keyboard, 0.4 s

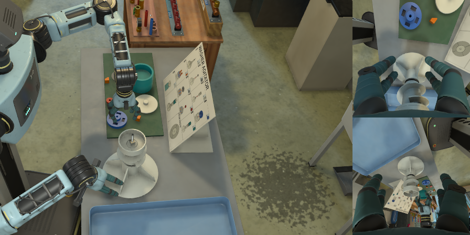R -105 1175 637, 16 91 39, -93 0 38, 112, tips 19 -66 131, 19 66 131, -19 66 131, -19 -66 131. L -53 1306 1002, 0 100 -1, 97 0 25, 57, tips 18 35 131, 19 -39 132, -19 -37 131, -19 39 131. Base. Camera 1516, 9 79 61, 99 -12 0

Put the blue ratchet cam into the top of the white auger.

L> a20 f68 w67 x28 thumb 0 -8 0 index 0 10 0 middle 0 10 0 ring 0 -10 0
